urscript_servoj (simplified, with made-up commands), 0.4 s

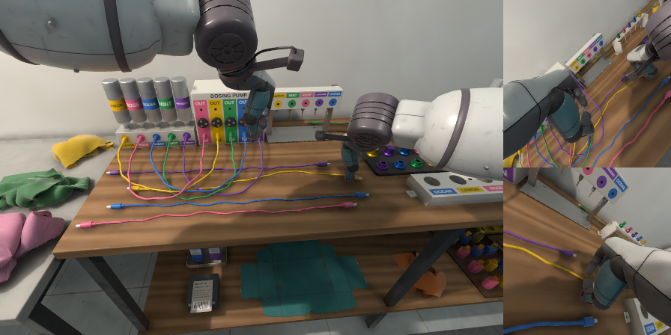R joints 127 60 -98 114 50 -83 78, 759 -330 818, -6 -13 -99, 93 -38 0, 5, tips 24 40 133, 27 77 135, 9 54 92. L joints 152 30 -106 112 75 -63 69, 721 -59 987, 0 0 -100, -94 34 0, 5, tips 24 -40 133, 27 -76 135, 8 -54 93. Torso joints 287. Base. Head -5 38. Camera 263 -6 1248, 78 -6 -62, -8 -100 0
right: servoj([2.2139, 1.0508, -1.7087, 1.9836, 0.8669, -1.4407, 1.3558])
right: rq_move(245)
right: set_thumb([0.024, 0.040, 0.133])
right: set_index([0.027, 0.077, 0.135])
right: set_middle([0.009, 0.054, 0.092])
left: servoj([2.6507, 0.5214, -1.8457, 1.9589, 1.3128, -1.0912, 1.2087])
left: rq_move(245)
left: set_thumb([0.024, -0.040, 0.133])
left: set_index([0.027, -0.076, 0.135])
left: set_middle([0.008, -0.054, 0.093])
set_torso([0.287])
set_base([0.000, 0.000, 0.0000])
set_head([-0.0805, 0.6661])

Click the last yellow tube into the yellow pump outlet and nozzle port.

right: servoj([2.1827, 1.0354, -1.7149, 1.9735, 0.8350, -1.4392, 1.3800])
right: rq_move(244)
right: set_middle([0.009, 0.054, 0.093])
left: servoj([2.6498, 0.5222, -1.8457, 1.9585, 1.3128, -1.0898, 1.2079])
left: rq_move(244)
left: set_index([0.027, -0.077, 0.135])
left: set_middle([0.008, -0.054, 0.092])
set_base([0.000, 0.000, -0.0002])
set_head([-0.0791, 0.6661])
